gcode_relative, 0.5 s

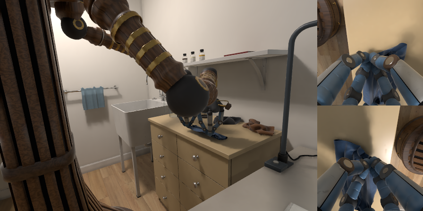R 603 -223 197, 0 0 -100, -71 71 0, 0, tips 0 -8 178, 10 0 184, 1 11 182, -13 -2 181. L 605 -39 198, 0 0 -100, 71 70 0, 0, tips 0 8 181, 10 -2 181, -2 -9 183, -14 -2 181. Base. Camera 0 -781 494, 48 86 -18, 86 -50 -7

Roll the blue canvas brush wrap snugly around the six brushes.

T1 G91 G1 X4.9 Y-0.3 Z14.2
T2 G91 G1 X5.3 Y0.0 Z14.0
